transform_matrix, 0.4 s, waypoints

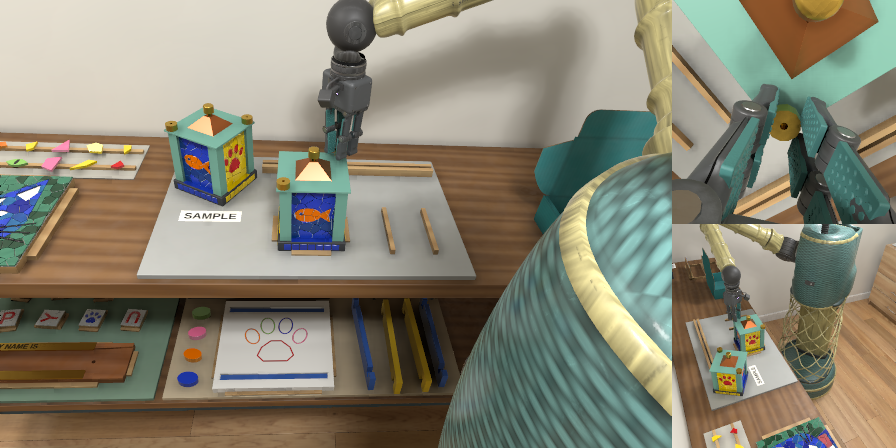R 671 -233 1037, 0 0 -100, 100 -1 0, 20. Camera 102 356 1512, 53 -56 -64, -68 -73 7
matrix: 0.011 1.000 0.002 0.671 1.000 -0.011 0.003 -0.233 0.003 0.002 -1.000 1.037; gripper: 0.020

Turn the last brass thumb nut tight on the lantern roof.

matrix: -0.169 0.986 0.002 0.671 0.986 0.169 0.004 -0.233 0.004 0.002 -1.000 1.039; gripper: 0.033
